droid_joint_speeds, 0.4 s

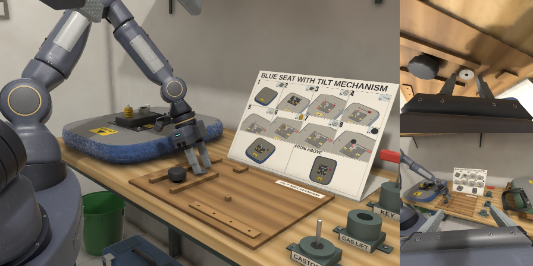R joints 28 -22 -22 100 44 95 79, 283 -346 415, 62 67 -41, 75 -66 5, 110. L joints 7 33 3 112 -10 18 138, 488 178 28, 29 -28 -92, 68 73 0, 48. Torso joints 428. Base. Camera 248 -724 391, 24 93 -28, 97 -25 0

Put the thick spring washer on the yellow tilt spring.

[0.00, 0.00, 0.00, 0.00, 0.00, 0.00, 0.00, 0.00, -0.03, 0.03, -0.04, 0.00, -0.02, -0.02, 0.02, 0.93, 0.000, 0.000, 0.000, 0.000]
